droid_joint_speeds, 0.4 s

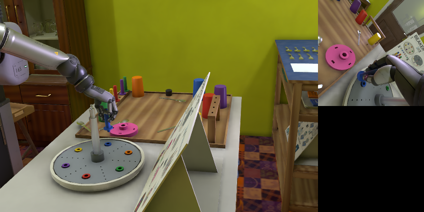R joints 135 47 30 115 -112 -36 71, 521 -168 897, 0 1 -100, 100 10 0, 9, tips 13 29 105, 17 50 106, 5 50 105, -8 34 55. Torso joints 724. Base. Camera 944 -1129 1336, -23 90 -37, 97 23 -4

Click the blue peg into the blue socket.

[-0.02, 0.06, -0.09, -0.11, 0.02, 0.08, -0.12, 1.00, 0.000, 0.000, 0.000, 0.000, 0.000, 0.000, 0.000, 0.000, 0.000, 0.000, 0.000, 0.000, 0.000, 0.000, 0.000, 0.000]
